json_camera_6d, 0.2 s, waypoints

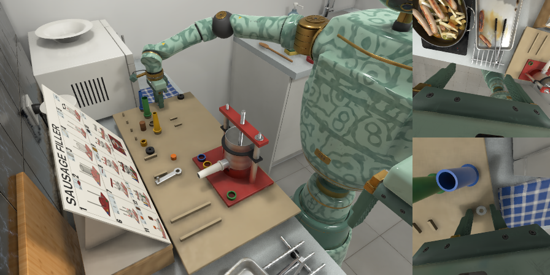R -201 -150 1149, 1 74 67, -49 -58 65, 38. L 228 142 314, 1 74 67, -48 -58 65, 110. Base. Camera 730, -1 -74 -67
{"right": {"position": [-0.201, -0.150, 1.149], "rotation": [-0.874, 0.333, -0.355, -0.486, -0.583, 0.651], "gripper": 0.038}, "left": {"position": [0.228, 0.142, 0.314], "rotation": [-0.875, 0.331, -0.354, -0.485, -0.584, 0.651], "gripper": 0.110}, "base": [0.000, 0.000, 0.000]}

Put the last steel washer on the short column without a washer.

{"right": {"position": [-0.202, -0.149, 1.150], "rotation": [-0.874, 0.333, -0.355, -0.487, -0.583, 0.650], "gripper": 0.038}, "left": {"position": [0.229, 0.142, 0.314], "rotation": [-0.875, 0.331, -0.355, -0.485, -0.584, 0.651], "gripper": 0.110}, "base": [0.000, 0.000, 0.000]}
